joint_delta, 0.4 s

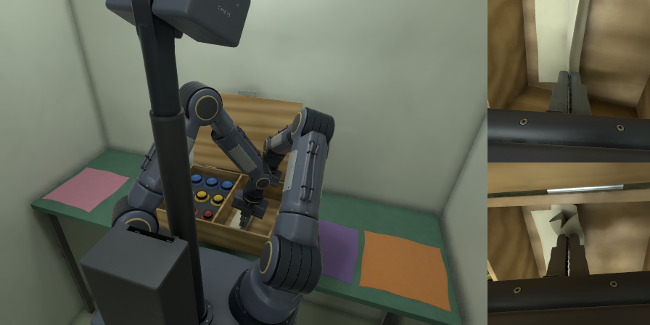R joints -17 59 1 78 -10 46 25, 540 13 71, 0 23 -97, 0 -97 -23, 2. L joints -48 52 -13 108 -23 44 58, 357 14 72, 0 24 -97, 1 -97 -24, 2. Torso joints 512. Base. Camera -414 -264 846, 79 29 -54, 34 -94 0

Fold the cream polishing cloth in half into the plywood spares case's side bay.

R574488533537517455434498 L465568503434510551532499 B500500500
